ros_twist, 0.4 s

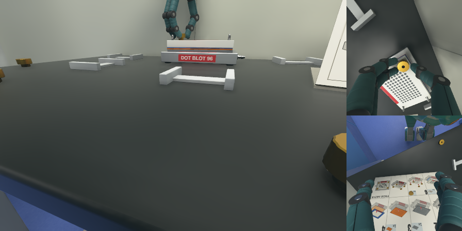R 330 -171 257, 0 0 -100, 0 100 0, 126, tips 0 -75 146, 12 74 147, -12 74 147. L 578 379 76, 0 0 -100, 98 -21 0, 25, tips 0 22 146, 12 -22 147, -12 -20 146. Base. Head 40 25. Camera 156 59 50, 69 58 -42, 64 -77 0

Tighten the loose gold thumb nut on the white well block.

right_twist: {linear: {x: 0.000, y: 0.000, z: 0.000}, angular: {x: 0.00, y: 0.00, z: 0.00}}
right_gripper: {position: 0.126}
right_thumb: {thumb_x: 0.000, thumb_y: 0.000, thumb_z: 0.000}
right_index: {index_x: 0.000, index_y: 0.000, index_z: 0.000}
right_middle: {middle_x: 0.000, middle_y: 0.000, middle_z: 0.000}
left_twist: {linear: {x: 0.002, y: 0.005, z: -0.001}, angular: {x: -0.01, y: -0.02, z: 2.23}}
left_gripper: {position: 0.027}
left_thumb: {thumb_x: 0.000, thumb_y: 0.000, thumb_z: 0.000}
left_index: {index_x: 0.000, index_y: 0.000, index_z: 0.000}
left_middle: {middle_x: 0.000, middle_y: -0.001, middle_z: 0.003}
cmd_vel: {linear: {x: 0.000, y: 0.000}, angular: {z: 0.000}}
head: {pan: 0.00, tilt: 0.00}
